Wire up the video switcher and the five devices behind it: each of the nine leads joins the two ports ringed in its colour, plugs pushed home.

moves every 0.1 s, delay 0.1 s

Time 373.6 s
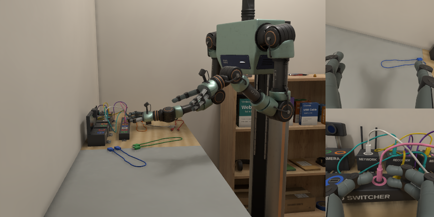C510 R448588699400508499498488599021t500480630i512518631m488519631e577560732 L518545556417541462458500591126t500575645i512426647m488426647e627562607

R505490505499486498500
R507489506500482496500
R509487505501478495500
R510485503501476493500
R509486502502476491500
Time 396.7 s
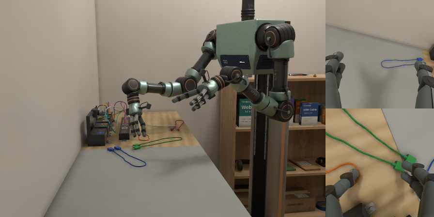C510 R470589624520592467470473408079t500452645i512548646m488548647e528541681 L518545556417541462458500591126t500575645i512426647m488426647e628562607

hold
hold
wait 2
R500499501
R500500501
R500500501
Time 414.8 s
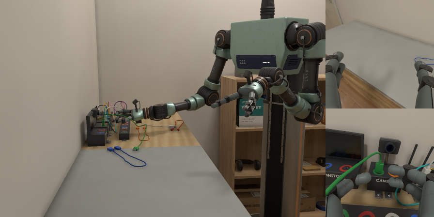C510 R439579658401513493490482598028t500477629i512522630m488522631e564558704 L555545524425541448443500582126t500575645i512426647m488426647e654562593

R513491503500492501500
R507491504500487501500
R508488505500483501500
R511484506501479500500
R513482505502477499500
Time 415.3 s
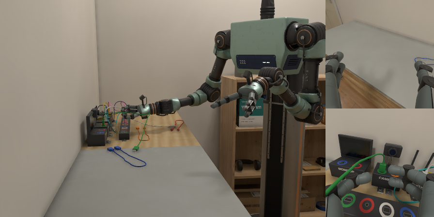C510 R445573660406512469467481592027t500478629i512522630m488522631e564552723 L555545524425541448443500582126t500575645i512426647m488426647e654562593

R513483503504475497500
R512486501505476495500
R508490500505482495500t500499500
R505494500504489497500
R504496501503492498500
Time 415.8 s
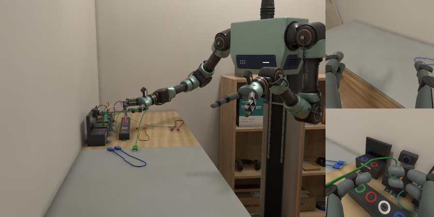C510 R450568660423522439436478573027t500477629i512522630m488522631e555533743 L555545524425541448443500582126t500575645i512426647m488426647e654562593

R504496501503493498500
R503496501502495498500
R502497501e496494503 Le500500500
hold
hold
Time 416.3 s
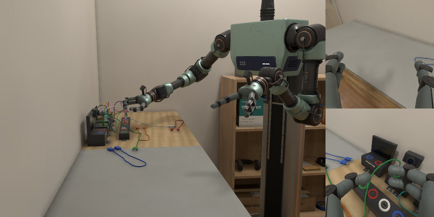C510 R451566660429525435430478568028t500477629i512522630m488522631e552528746 L555544524425541448443500582126t500575645i512426647m488426647e654562593

hold
hold
R501499501500499500500
R502500504501496500500
R504501508503491499500
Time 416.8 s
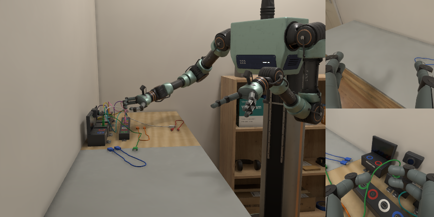C510 R451567660430525433429478566028t500477629i512522630m488522631e552527746 L555545524425541448443500582126t500575645i512426647m488426647e654562593

R506501514505486497500
R507502519508481494500
R510503525511477492500
R513503531514474489500
R516504534517474487500
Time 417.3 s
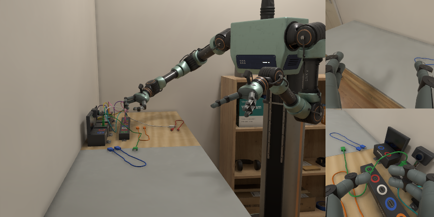C510 R456570671461544419408479533028t500477629i512522630m488522631e542508751 L555545524425541448443500582126t500575645i512426647m488426647e654562593

R518507536521476486500
R518510534524481487500
R517513532527484489500
R515515527528487492500
R513518523528490494500
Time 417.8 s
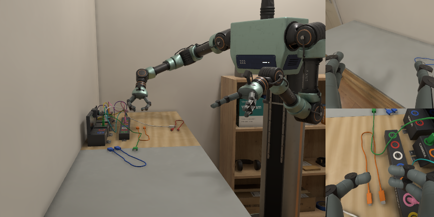C510 R465577689499580440400495495028t500477629i512522630m488522631e537506749 L555545524425541448443500582126t500575645i512426647m488426647e654562593

R511519518528493497500
R510521514528495499500
R509522511527497501500
R508523509526499502500
R506521507523500504500
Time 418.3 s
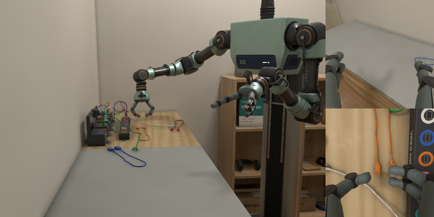C510 R469589698504599484401502487028t500477629i512522630m488522631e538521741 L555545524425541448443500582126t500575645i512426647m488426647e654562593

R504518504518501504500
R503513502513501503500
R503509501509501502500
R502504501
hold
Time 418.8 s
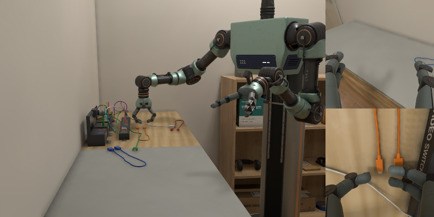C510 R470596699500600506401501489028t500477629i512522630m488522631e540531734 L555545524425541448443500582126t500575645i512426647m488426647e654562593

R501499500500500501500
hold
hold
R504505495501500500500
R506511491t500504499i500497499m500497499
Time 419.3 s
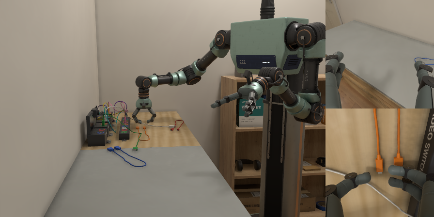C510 R470597699499600506401500489028t500477629i512522630m488522631e540532734 L555545524425541448443500582126t500575645i512426647m488426647e654562593

R505512492t500502500i500498500m500498500
R503509497t500505499i500496499m500496499
R502506500t500500501i500500501m500499501
R502503500500501500500t500503499i500497499m500497499
R504500500500503500500t500499501i500501501m500501501
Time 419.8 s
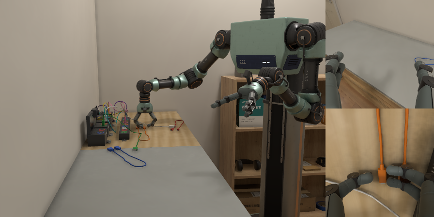C510 R472602697500600507401500490021t500481629i512519630m488519630e542536731 L555545524425541448443500582126t500575645i512426647m488426647e654562593

R507500500500505500500m500501500
R509501501500506500500
R509503501500507500500t500499500
R509504501500507500500
R509504501500507500500
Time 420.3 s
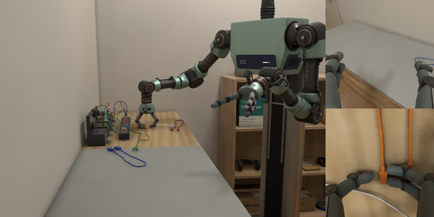C510 R475603697500600506400500501023t500480630i512519631m488520630e544536733 L555545524425541448443500582126t500575645i512426647m488426647e654562593

R505503501
R501501500500500500500
hold
hold
Rt500504500i500497501m500496500
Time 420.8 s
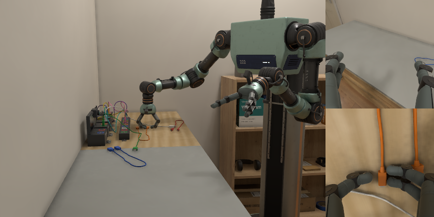C510 R476604697500600506400499503023t500480629i512519630m488520630e544535734 L555545524425541448443500582126t500575645i512426647m488426647e654562593

Rt500505500i500496501m500495500
Ri500496501
Rt500503500i500496501m500495500
Rt500503500i500496500m500495500
Rt500503500i500496500m500495500
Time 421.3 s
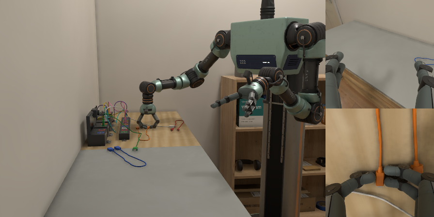C510 R476604697500600506400499503011t500485629i512514630m488513631e544535733 L555545524425541448443500582126t500575645i512426647m488426647e654562593

Rt500498500i500496501m500500501
Rt500500499i500499500m500499499
Rt500502498i500499499m500498498
Rt500505498i500499499m500497498
Rt500504498
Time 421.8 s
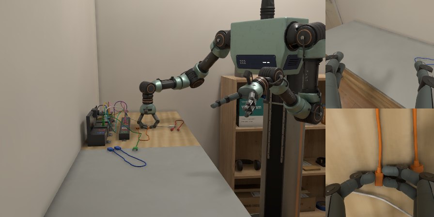C510 R476604697500600506400500503010t500485629i512512629m488512630e544536733 L555545524425541448443500582126t500575645i512426647m488426647e654562593

R502497500t500504499i500498500m500497499
R501494500
R501490500i500497499m500496499
R501488500t500504498i500496498
Rt500502499i500497499m500497499
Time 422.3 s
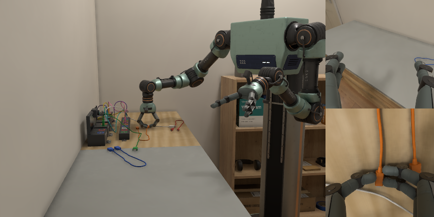C510 R476601697500600506400500503009t500486629i512512630m488512631e544534735 L555545524425541448443500582126t500575645i512426647m488426647e654562593

R501496500
hold
hold
R501497500t500504498i500496498m500496498
R501494500t500509495i500493496m500492496
R502490500t500514491i500489493m500488493
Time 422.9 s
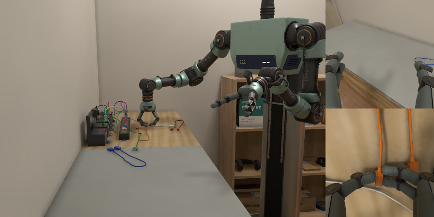C510 R476599697500600506400500503008t500486629i512512630m488511630e543533736 L555545524425541448443500582126t500575645i512426647m488426647e654562593

R502487500t500514491i500488493m500488493
R501486500t500514491m500487493
R501486500
R501488499i500489494
R501491500t500514491
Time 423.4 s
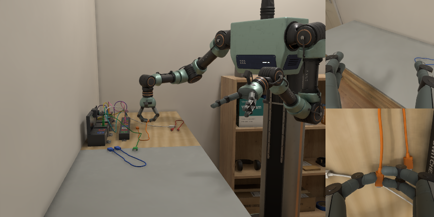C510 R476593697500600506400500503007t500487629i512511630m488511630e541528739 L555545524425541448443500582126t500575645i512426647m488426647e654562593

R501494500
hold
hold
hold
R500492499498500499500
R499484498496500499500
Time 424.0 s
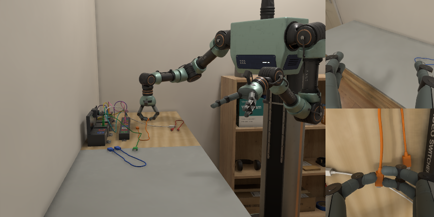C510 R476592697500600506400500503007t500487629i512511630m488511630e541527739 L555545524425541448443500582126t500575645i512426647m488426647e654562593

R498474495493500499500
R496469491490501499500
R491465485485503500500
R485466479480505503500t500515491
R479471475478506505500t500517489i500487493m500485492
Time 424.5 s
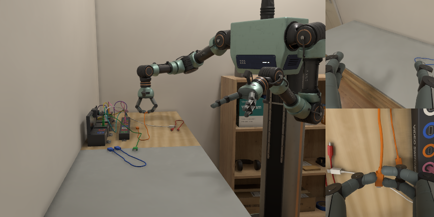C510 R472578692501599488400501505007t500487629i512511630m488511630e536509747 L555545524425541448443500582126t500575645i512426647m488426647e654562593

R474478475477508507500t500518487i500485491m500484490
R471485476478509509500t500520485i500483490m500482489
R470489479479510511500t500518487i500485491m500483490
R470493481479511512500t500520485i500484490m500482489
R471496485480511512500
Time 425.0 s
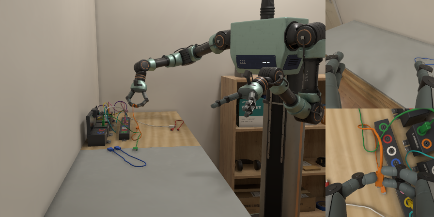C510 R457569679482586452403492522006t500487629i512510630m488511630e535505748 L555545524425541448443500582126t500575645i512426647m488426647e654562593

R472498487481511512500
R472499488482512513500
R473501490483514514500t500518487i500485491m500483490
R475502491484515514500t500520486i500484490m500482489
R477503493484515513500
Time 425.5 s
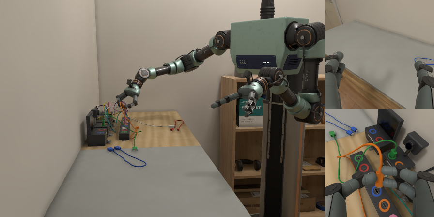C510 R441568672452559435414482547006t500488629i512510630m488511630e539518744 L555545524425541448443500582126t500575645i512426647m488426647e654562593

R478504493485516513500
R479505494486517512500
R480506494487518512500
R481507495489519511500t500519487i500484491m500482490
R482509496490520510500t500516490i500487493m500485492
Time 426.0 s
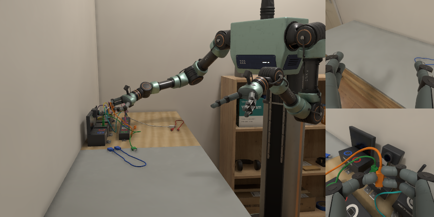C510 R428571669424529442436481575006t500488629i512510630m488511630e545537732 L555545524425541448443500582126t500575645i512426647m488426647e654562593

R486509497492518508500
R490507497494515506500t500515490
R492506498496513504500i500488493m500486492
R493506498497513503500
R493508498497514503500
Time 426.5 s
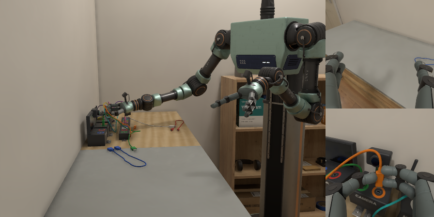C510 R421575668408513464462485591006t500487629i512510630m488511631e547548717 L555545524425541448443500582126t500575645i512426647m488426647e654562593

R494508497498514502500
R496505497498512502500
R498503498499508501500
R500501500
R501499500500501500500
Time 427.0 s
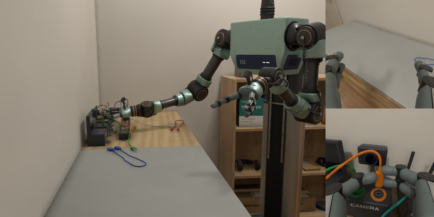C510 R418578667402510482481487597006t500487629i512510630m488511631e547551707 L555545524425541448443500582126t500575645i512426647m488426647e654562593

hold
R501498500
R501500501499500501500
R501505501499501503500
R501510501499501505500
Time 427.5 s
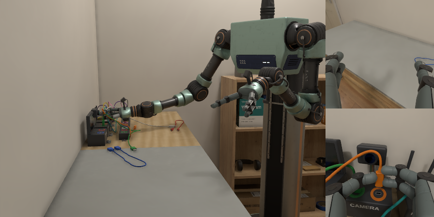C510 R418579668402509483482488598006t500487629i512510630m488511631e546552706 L555545524425541448443500582126t500575645i512426647m488426647e654562593

R502508500499500504500
R502505500
R500501500
R500501500
R500502499
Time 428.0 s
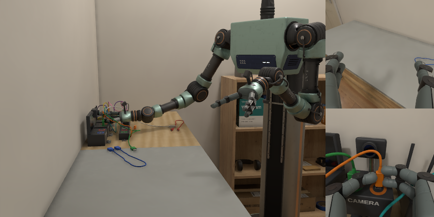C510 R418582668402504483483488598006t500487629i512510630m488511631e546552703 L555545524425541448443500582126t500575645i512426647m488426647e654562593

R501503499
R501503499t500516489i500487492m500485492
Rt500518487i500485491m500483490
R501502500t500520486i500484490m500482489
Rt500520484i500483489m500481488
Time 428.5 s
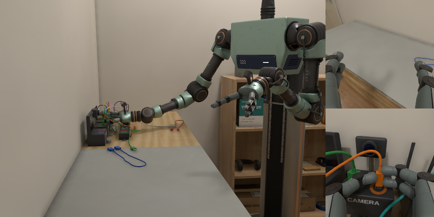C510 R418583668402504483483488598006t500488629i512510630m488511631e545552702 L555545524425541448443500582126t500575645i512426647m488426647e654562593

hold
R500501499
R500501499500502499500
R501501498500504500500
R501501497500505500500
R501501497500505500500
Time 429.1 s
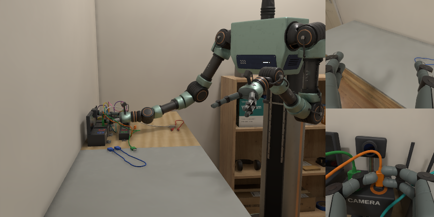C510 R418583668401504487487488598006t500488629i512510630m488511631e546552701 L555545524425541448443500582126t500575645i512426647m488426647e654562593

R500502497500505499500
R499502498
R499503499500500500500
hold
hold
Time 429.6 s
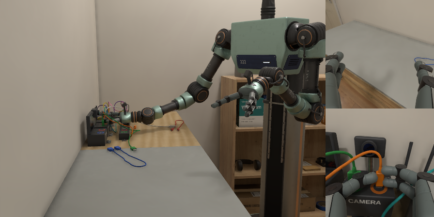C510 R418583668401503489489488599006t500488629i512510630m488512631e546553700 L555545524425541448443500582126t500575645i512426647m488426647e654562593

hold
R500504499
R500506499
R500507499
R500508499
R500509499
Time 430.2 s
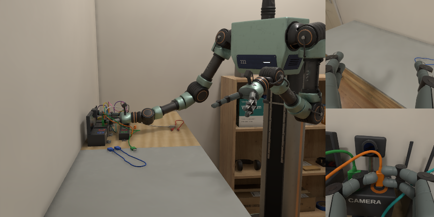C510 R418583668401503489489488599006t500488629i512510630m488512631e545553699 L556545524425541448443500582126t500575645i512426647m488426647e654562593

R500510499
R500511500
R500511500
hold
hold
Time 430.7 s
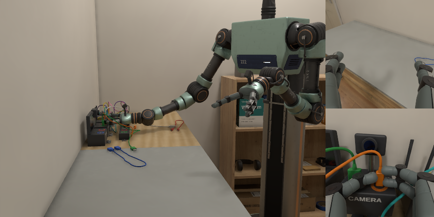C510 R418584668401502489489488599006t500488629i512510630m488512631e545552699 L556545524425541448443500582126t500575645i512426647m488426647e654562593

hold
R500504500501501498500
R500499500
R500497500
R500496500
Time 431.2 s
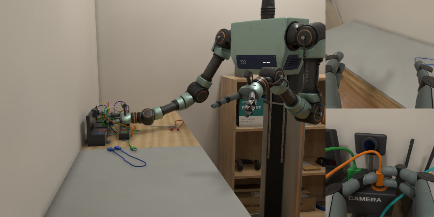C510 R418584668401504489488488599006t500488629i512510630m488511631e546553700 L555545524425541448443500582126t500575645i512426647m488426647e654563593

hold
hold
hold
R501498499
R501499499
R501501499
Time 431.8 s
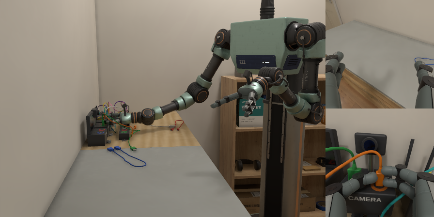C510 R418584668401504489489488599006t500488629i512510630m488511631e546553700 L555545524425541448443500582126t500575645i512426647m488426647e654562593

R501503500
R500504500
R500506500
R500508500
R500510500
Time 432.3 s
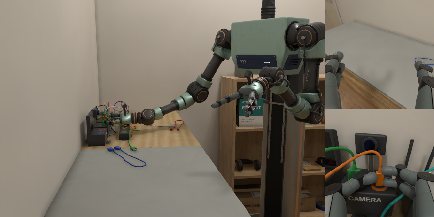C510 R418584668401503489489488599006t500488629i512510630m488511631e545553699 L556545524425541448443500582126t500575645i512426647m488426647e654562593

R500511500
R501513500
hold
hold
hold
R500505500t500519486i500484490m500482489
